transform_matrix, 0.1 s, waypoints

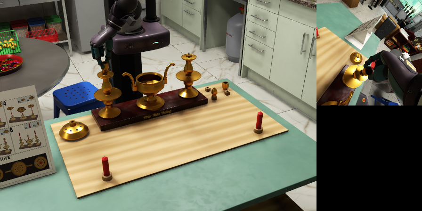R 426 -229 260, 0 0 -100, 6 -100 0, 4, tips -1 32 124, 29 57 126, 7 45 70, -10 42 62, -22 41 56. Base. Camera 1680 -517 809, -80 32 -50, 39 92 -3
matrix: 0.998 0.065 -0.002 0.426 0.065 -0.998 0.001 -0.229 -0.002 -0.001 -1.000 0.260; gripper: 0.004; thumb: -0.001 0.032 0.124; index: 0.029 0.057 0.126; middle: 0.007 0.045 0.070; ring: -0.010 0.042 0.062; little: -0.022 0.041 0.056
base: 0.000 0.000 0.000

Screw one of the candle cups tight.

matrix: 0.997 0.071 0.000 0.426 0.071 -0.997 0.003 -0.229 0.000 -0.003 -1.000 0.261; gripper: 0.000; thumb: 0.013 0.042 0.123; index: 0.023 0.047 0.122; middle: 0.007 0.045 0.069; ring: -0.010 0.042 0.061; little: -0.021 0.041 0.055
